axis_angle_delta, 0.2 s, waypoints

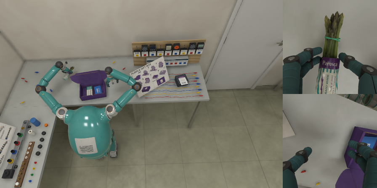R 406 -237 168, 10 0 -100, -34 94 -4, 79, tips 0 -49 145, 12 47 147, -12 47 147. L 637 276 126, 37 1 -93, -29 -95 -12, 36, tips 0 28 145, 12 -24 146, -12 -26 147. Base. Camera -721 -521 1646, 55 0 -83, -6 -100 -4

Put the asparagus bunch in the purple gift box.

right position: 0.0 0.0 0.0; rotation: -0.94 -0.33 -0.10 0.1; gripper: 7.9; thumb: 0.0 0.0 0.0; index: 0.0 0.0 0.0; middle: 0.0 0.1 0.0
left position: -6.2 0.7 0.0; rotation: -0.04 0.09 -0.99 7.0; gripper: 2.1; thumb: 0.0 -0.8 -0.2; index: 0.0 0.6 -0.1; middle: 0.0 0.5 -0.2
base: 0.0 0.0 0.0
